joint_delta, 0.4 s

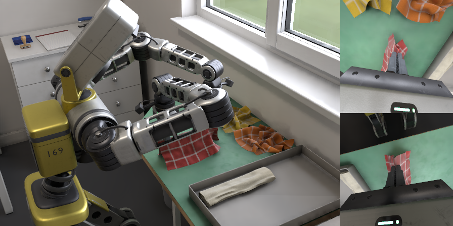R joints 108 20 -99 120 103 -79 98, 307 -22 104, 0 1 -100, 1 100 1, 2. L joints 107 4 -108 70 112 -80 -119, 491 -19 106, 0 0 -100, 0 -100 0, 3. Torso joints 301. Base. Camera -151 -1078 875, 35 79 -50, 90 -44 -5

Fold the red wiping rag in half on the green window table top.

R532519536493552461478498 L529474511455531465483503 B500500500
